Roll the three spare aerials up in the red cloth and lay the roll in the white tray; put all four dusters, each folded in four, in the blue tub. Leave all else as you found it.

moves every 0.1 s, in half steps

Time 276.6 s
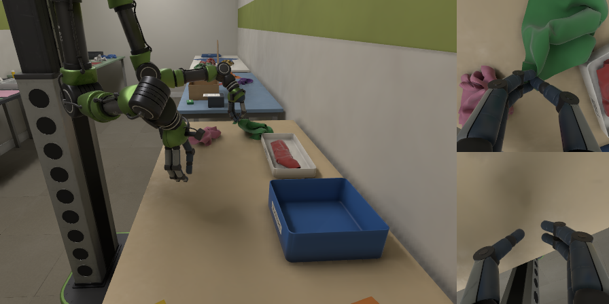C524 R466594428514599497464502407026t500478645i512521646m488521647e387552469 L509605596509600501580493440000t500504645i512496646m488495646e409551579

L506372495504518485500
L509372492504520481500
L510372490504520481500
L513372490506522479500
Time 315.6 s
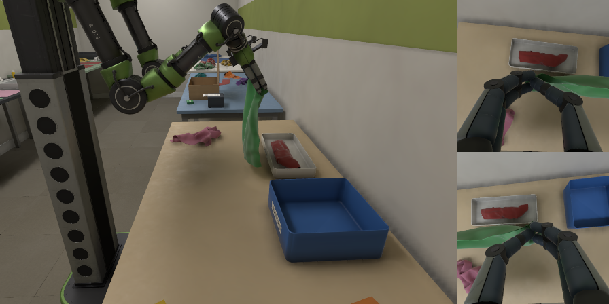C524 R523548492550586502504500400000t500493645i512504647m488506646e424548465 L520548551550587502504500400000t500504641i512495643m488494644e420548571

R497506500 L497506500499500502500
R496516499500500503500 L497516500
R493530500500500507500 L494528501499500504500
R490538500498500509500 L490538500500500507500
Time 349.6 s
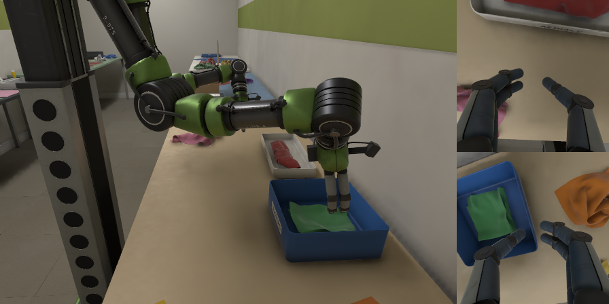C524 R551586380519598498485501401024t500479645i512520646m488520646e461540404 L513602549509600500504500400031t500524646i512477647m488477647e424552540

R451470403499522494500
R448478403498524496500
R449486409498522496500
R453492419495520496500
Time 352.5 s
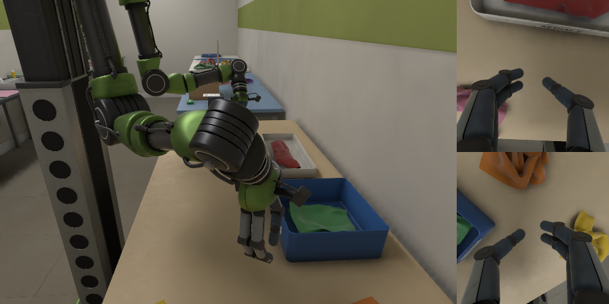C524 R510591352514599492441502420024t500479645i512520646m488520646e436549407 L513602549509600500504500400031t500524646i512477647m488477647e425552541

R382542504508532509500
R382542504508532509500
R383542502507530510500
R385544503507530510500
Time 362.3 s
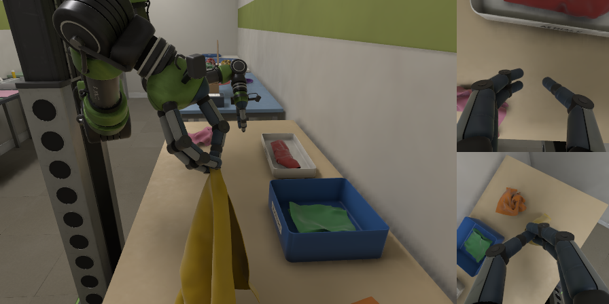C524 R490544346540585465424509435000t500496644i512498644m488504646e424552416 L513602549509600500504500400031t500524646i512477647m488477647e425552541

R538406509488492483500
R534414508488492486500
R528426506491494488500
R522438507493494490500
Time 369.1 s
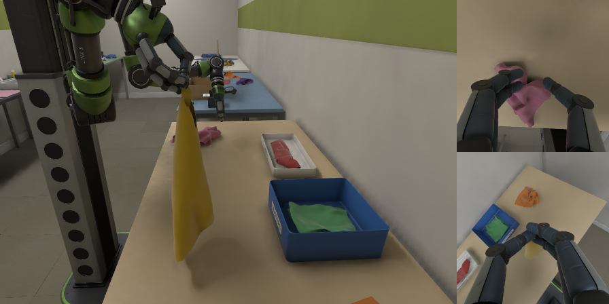C524 R474525383551577461429511430000t500496643i512498644m488505646e407550441 L489602584509600500504500400031t500524646i512477647m488477647e401552576

hold
hold
hold
hold
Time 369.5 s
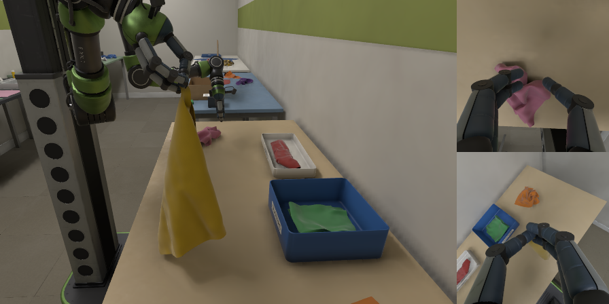C524 R474524383551576461429511430000t500496643i512498644m488505646e407550441 L489602585509600500504500400031t500524646i512477647m488477647e401552576

hold
R504498511500498500500 L498496499500500497500t500505500i500495500m500495500
R510496520500494500500 L496492495500502497500t500513500i500487500m500487500
R518496536501490498500 L494488491499504494500t500519500i500481500m500481500
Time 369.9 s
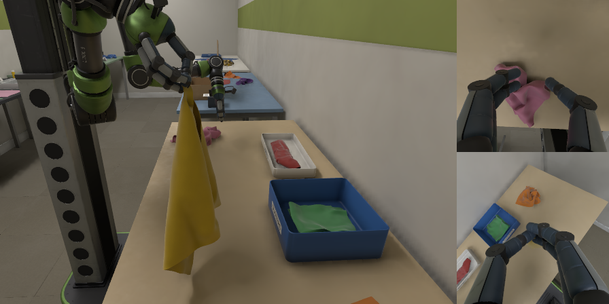C524 R475524385552577462431511429000t500496643i512498644m488505646e407550442 L489601584510599500504500400045t500532646i512470647m488470647e400552576

R527494548501486498500 L492484487499504492500
R537494563502482497500 L490478483497506488500
R545492574502480497500 L490474480496506485500
R552490587502476497500 L488470476498508483500
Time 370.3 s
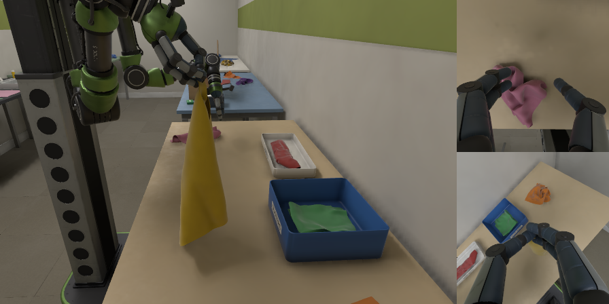C524 R482524395556576468438513423000t500496643i512498644m488505646e408550444 L488598581517599499500499400069t500544646i512458647m488458647e397552575

R557490593502474497500 L486468475498510483500
R559490597502472497500 L488466473496510482500
R561490599502472497500 L488468473496510482500
R560490600504472495500 L488468473497508480500
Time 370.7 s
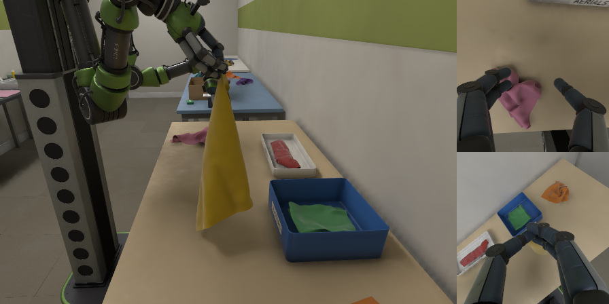C524 R492522411561576477451514414000t500496643i512498644m488505646e411550446 L486592576527596496494497400069t500544646i512457647m488458647e391553573

R558490599504472495500 L488468473497508480500
R556490602504472495500 L488468473496510482500
R552490604502472497500 L488470473496510482500
R544492608502474497500 L489472472496510482500
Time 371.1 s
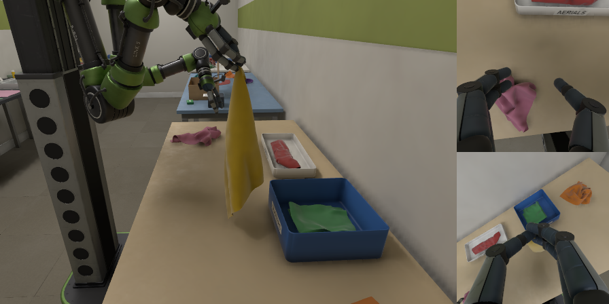C524 R502521428565575488465517408000t500496643i512498644m488505646e415550448 L485587572536593493489496401069t500544646i512457647m488458647e385552571

R537494610504476498500 L490474470496510482500
R527496613504478498500 L490476470494510481500
R521498616506478499500 L488480469493510482500
R517498618506478499500 L490482467494510481500
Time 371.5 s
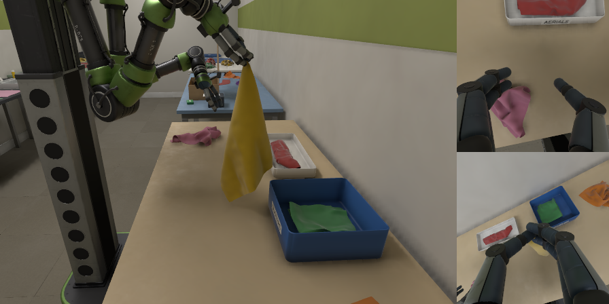C524 R507520447567575498476519405000t500496643i512498644m488505646e417550452 L483584567545588488483495402069t500544646i512457647m488458647e380552570

R515498616506480499500 L491484468496510482500
R515498616504480498500 L492486467495510484500
R515500616504480501500 L492488467495510484500
R515500616504480501500 L492488467493512482500
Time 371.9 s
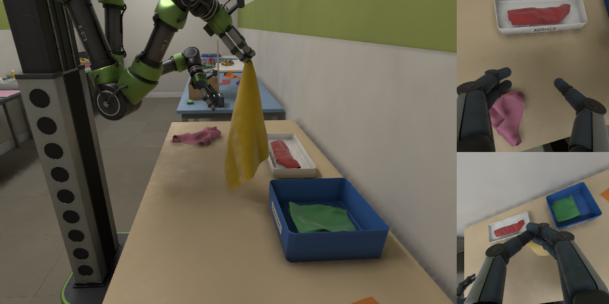C524 R510520466566575507487521403000t500496643i512498644m488505646e418550457 L483581561553583483477495403069t500544646i512457647m488458647e375551569

R512498617504482501500 L492488467493512482500
R508498616504482501500 L492488467493510482500
R504498618506484502500 L491488466493510482500
R499498617506486502500 L491488466494510481500
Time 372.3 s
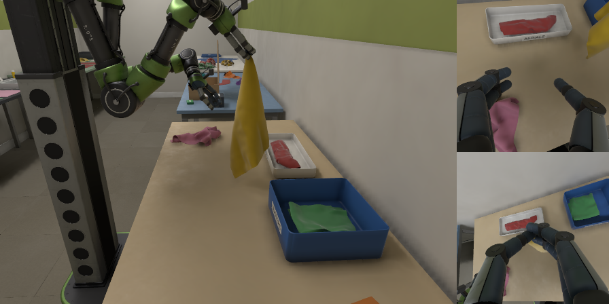C524 R512521486564575515496523403000t500496643i512498644m488505646e420549461 L482579555559577477470494405069t500544646i512457647m488458647e371550569

R497498618505488504500 L492490467496512482500
R494498608505488504500 L493490470495510484500
R494498598505490504500 L493490472495510486500
R493498582505490504500 L494492475494508488500
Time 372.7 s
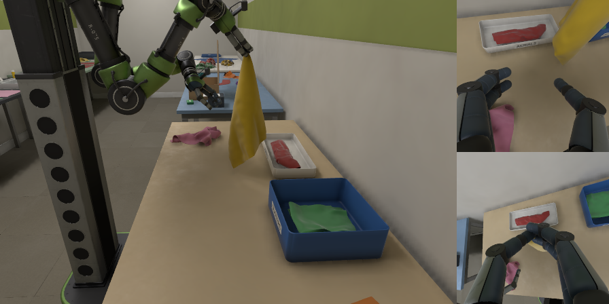C524 R512521503561576521501525403000t500496643i512498644m488505646e423549466 L481578550565571471464494407069t500544646i512457647m488458647e367550569

R495498569503492502500 L496492479496506489500
R496498552503494502500 L495494484497504490500
R497498538 L497496488498504493500
R496498522
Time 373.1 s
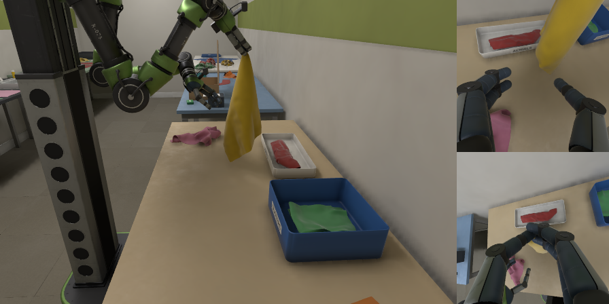C524 R511520512560577524504527404000t500496643i512498644m488505646e424548469 L481577547567567468462495408069t500544646i512457647m488458647e365549569

R496498512 L498498496
R496498505501498498500
hold
hold
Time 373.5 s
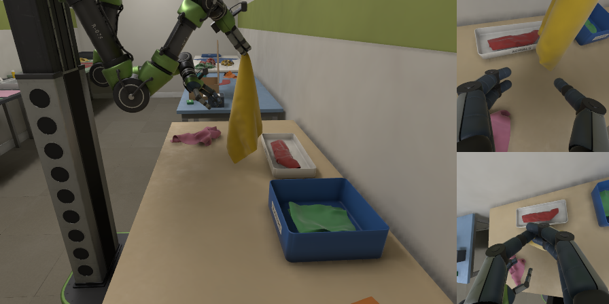C524 R511520513560576524505527404000t500496643i512498644m488505646e424548469 L481577547567567468461494408069t500544646i512457647m488458647e365549569

R498498499500500500500
hold
R498500499
hold
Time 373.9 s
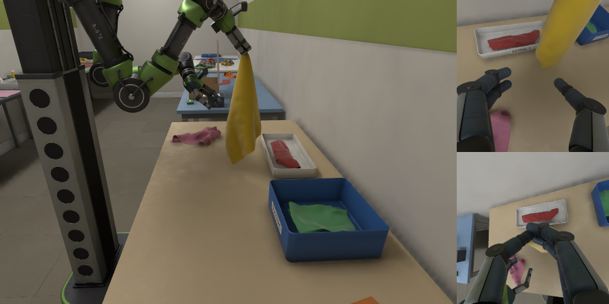C524 R511520513560577524505527404000t500496643i512498644m488505646e424548469 L481577547567567468461494408069t500544646i512457647m488458647e365549569

hold
hold
hold
hold
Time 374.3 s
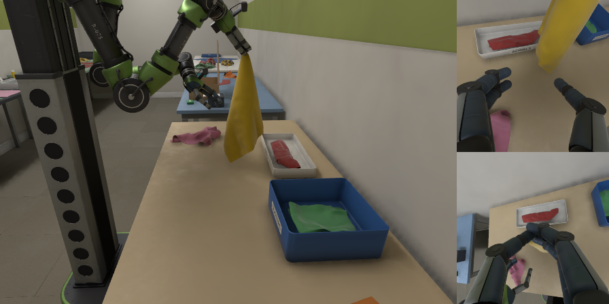C524 R511521513560577524505527404000t500496643i512498644m488505646e424548469 L481577547567567468461494408069t500544646i512457647m488458647e365549569

hold
hold
hold
hold
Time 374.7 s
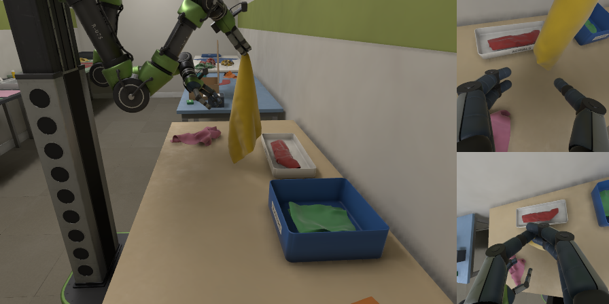C524 R511521513560577524505527404000t500496643i512498644m488505646e424548469 L481577547567567468461494408069t500544646i512457647m488458647e365549569

hold
hold
hold
hold
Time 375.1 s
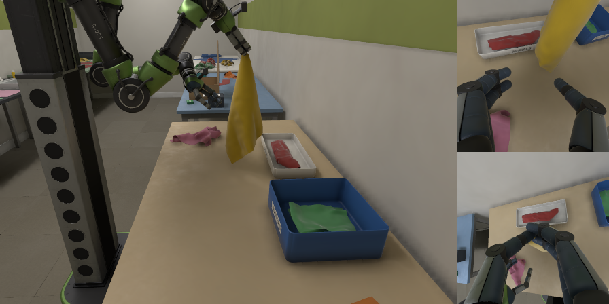C524 R511521513560577524505527404000t500496643i512498644m488505646e424548469 L481577547567567468461494408069t500544646i512457647m488458647e365549569

hold
hold
hold
hold
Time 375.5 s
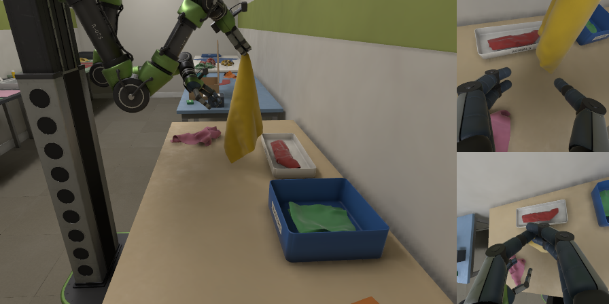C524 R511521513560577524505527404000t500496643i512498644m488505646e424548469 L481577547567567468461494408069t500544646i512457647m488458647e365549569

hold
hold
hold
hold
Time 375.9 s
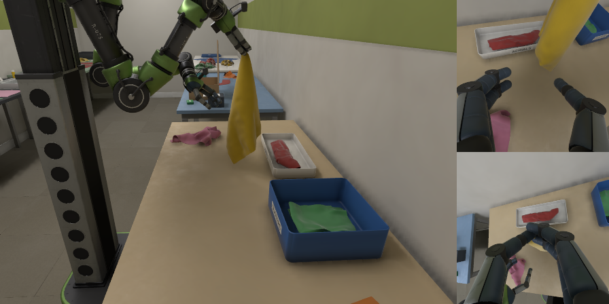C524 R511521513560577524505527404000t500496643i512498644m488505646e424548469 L481577547567567468461494408069t500544646i512457647m488458647e365549569

hold
hold
hold
hold
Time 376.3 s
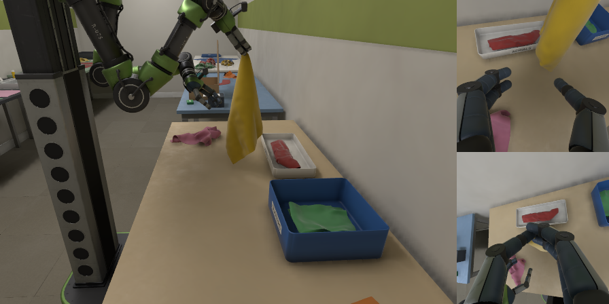C524 R511521513560577524505527404000t500496643i512498644m488505646e424548469 L481577547567567468461494408069t500544646i512457647m488458647e365549569

hold
hold
hold
hold
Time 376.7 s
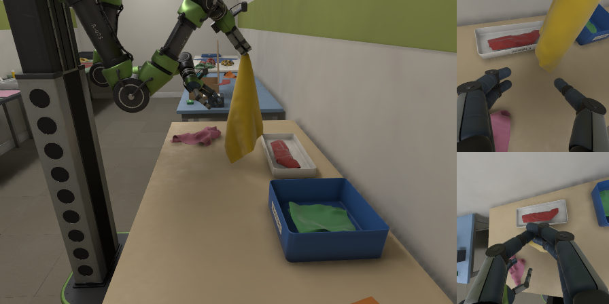C524 R511521513560577524505527404000t500496643i512498644m488505646e424548469 L481577547567567468461494408069t500544646i512457647m488458647e365549569

hold
hold
hold
hold
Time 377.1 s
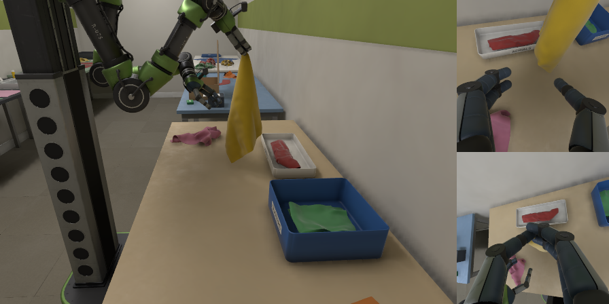C524 R511521513560577524505527404000t500496643i512498644m488505646e424548469 L481577547567567468461494408069t500544646i512457647m488458647e365549569

hold
hold
hold
hold
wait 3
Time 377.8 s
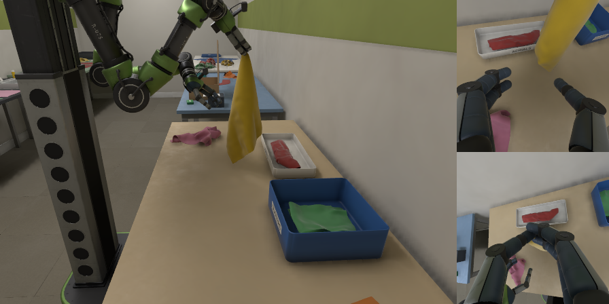C524 R511521513560577524505527404000t500496643i512498644m488505646e424548469 L481577547567567468461494408069t500544646i512457647m488458647e365549569

hold
hold
hold
hold
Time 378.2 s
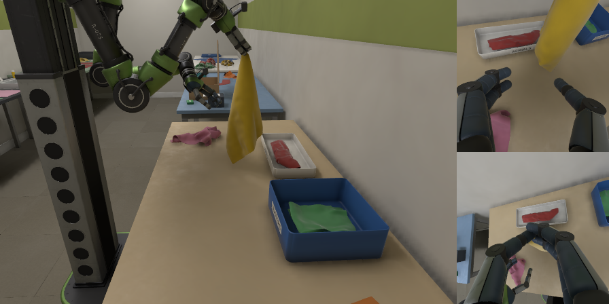C524 R511521513560577524505527404000t500496643i512498644m488505646e424548469 L481577547567567468461494408069t500544646i512457647m488458647e365549569

hold
hold
hold
hold
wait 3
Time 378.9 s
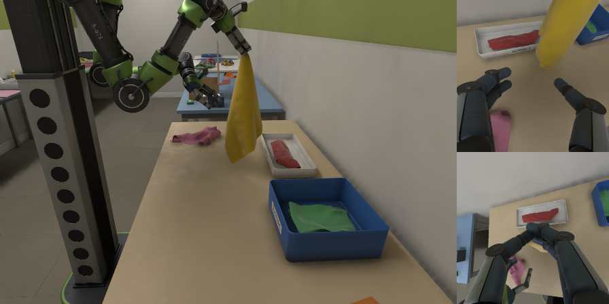C524 R511521513560577524505527404000t500496643i512498644m488505646e424548469 L481577547567567468461494408069t500544646i512457647m488458647e365549569

hold
hold
hold
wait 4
L502500501500498503500t500495500i500504500m500504500
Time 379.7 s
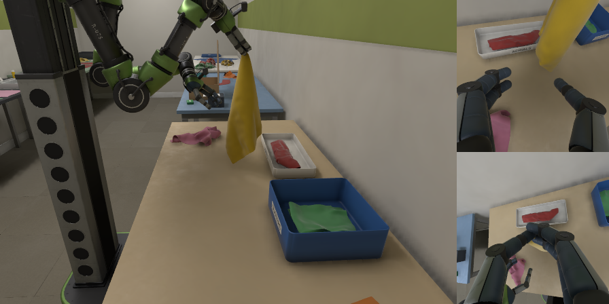C524 R511521513560577524505527404000t500496643i512498644m488505646e424548469 L481577547567567468461494408069t500544646i512458647m488458647e365549569

L506500505500496507500t500493500i500505500m500505500
L511500508499492512500t500497500i500503500m500503500
L516500512497488518500t500492499i500506499m500506499
L522500517496484522500t500501500i500501500m500501500
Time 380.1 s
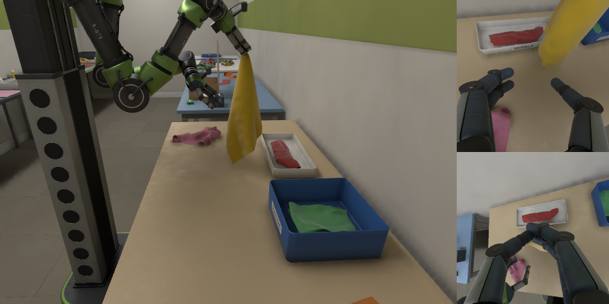C524 R511521513560577524505527404000t500496643i512498644m488505646e424548469 L483577549564571470466491406057t500536645i512463646m488463647e368550569

L528500519495482526500t500501500
L533500522494480531500
L536500525495478534500m500499500
L538502526495476536500
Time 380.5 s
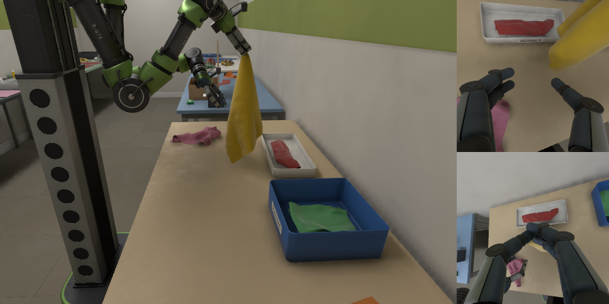C524 R511521513560577524505527404000t500496643i512498644m488505646e424548469 L489578553553581474479483404060t500539645i512462647m488462647e377552571

L538502526495476536500
L538502526495476536500
L540502527495476536500
L541502526494476535500
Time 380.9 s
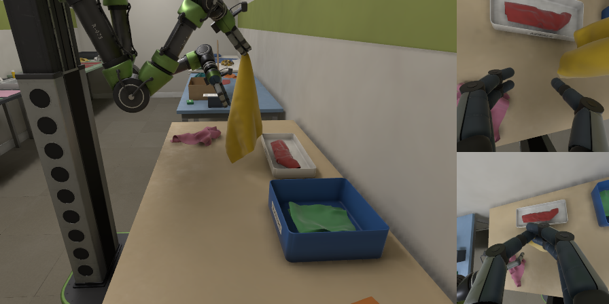C524 R511521513560577524505527404000t500496643i512498644m488505646e424548469 L495579557539590478497478403060t500539645i512462647m488462647e389553573

L542502521494476535500
L544502511495474534500
L549502502496472532500
L553504493497470530500
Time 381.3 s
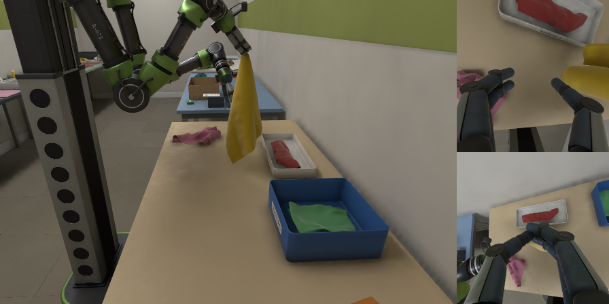C524 R511521513560577524505527404000t500496643i512498644m488505646e424548469 L502580559524595480516476404060t500539645i512462647m488462647e402552575

L556504485497470530500
L559506482497468530500
L560504480497468530500
L557504481498468529500
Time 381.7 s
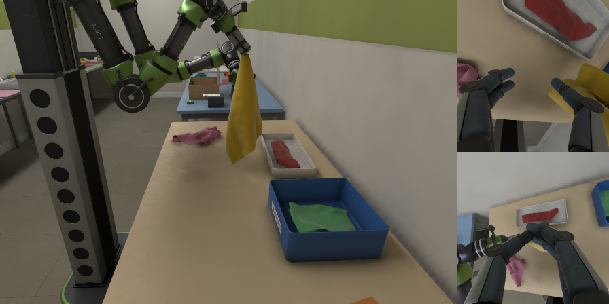C524 R511521513560577524505527404000t500496643i512498644m488505646e424548469 L512581556510598481537479410060t500539645i512462647m488462647e414550575

L557504481497468528500
L557506481497468528500
L558506479497468528500
L560506473498470529500
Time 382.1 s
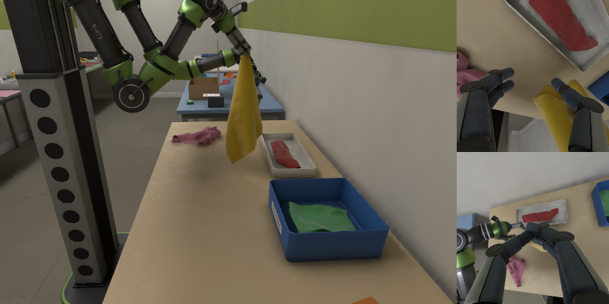C524 R511521513560577524505527404000t500496643i512498644m488505646e424548469 L522582553497598480556485418060t500539645i512462647m488462647e427546575

L560508463498470529500
L557508448500474527500
L551510436500476523500
L542508431500482517500
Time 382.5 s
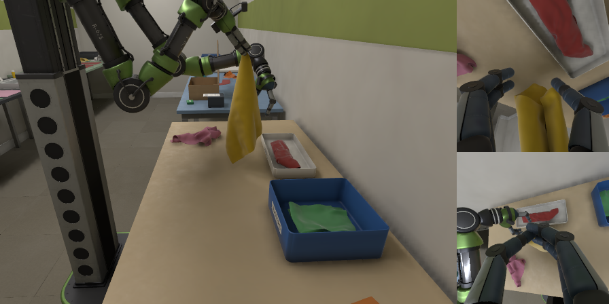C524 R511521513560577524505527404000t500496643i512498644m488505646e424548469 L531584545484596478569495428060t500539645i512462647m488462647e440539572

L533508437499486514500
L526504449500490510500
L519502462500492507500
R497498500 L510502477
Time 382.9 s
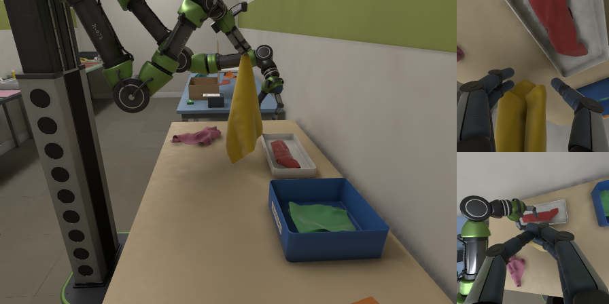C524 R511521513560576524505527404000t500496643i512498644m488505646e424548469 L535585536480595477573499432060t500539645i512462647m488462647e447534568

hold
hold
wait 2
L498498496500502500500t500499500i500501500m500501500
L498500493502504501500t500492499i500506499m500506499
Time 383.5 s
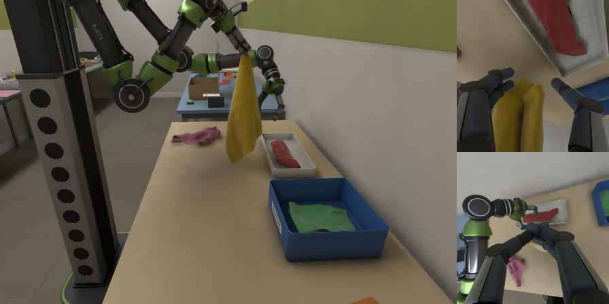C524 R511520513560576524505527404000t500496643i512498644m488505646e424548469 L536585536479595477574499432060t500539645i512462647m488462647e448534568

L497504488502506501500t500497500i500503500m500503500
L496506485499508502500t500492499i500506499m500506499
L494508481499512502500t500483496i500514498m500514498
L495508476499516502500t500496500i500503500m500503500
